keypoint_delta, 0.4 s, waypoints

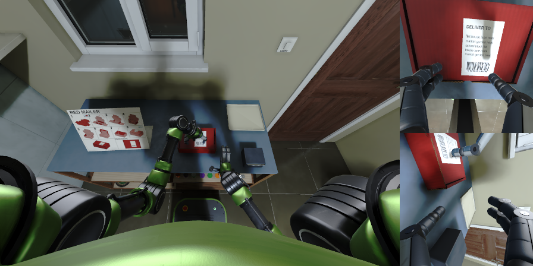R 132 760 302, 2 34 94, 10 -94 34, 78, tips 0 -48 146, 12 47 147, -12 47 147. L -26 798 400, 4 100 6, 100 -3 -5, 85, tips 0 50 145, 12 -52 148, -12 -52 148. Base. Camera 911, 0 87 50, 100 0 0

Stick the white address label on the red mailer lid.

R499500499500503499501495502t500500500i500500500m500500500 L386456459487499533500488551t500499500i500504499m500504499 B500500500
